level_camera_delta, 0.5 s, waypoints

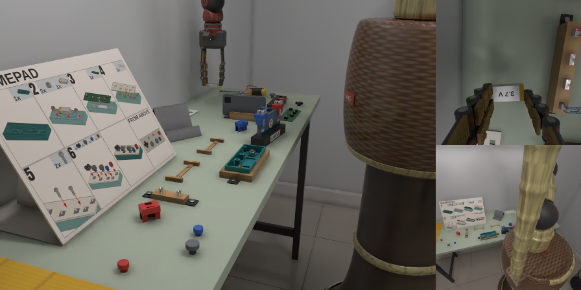R -18 290 1474, 0 100 1, 97 0 -23, 47. Base. Camera 382, 0 35 94, 100 0 0

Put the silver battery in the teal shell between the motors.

R467466388499402499495 B500500500
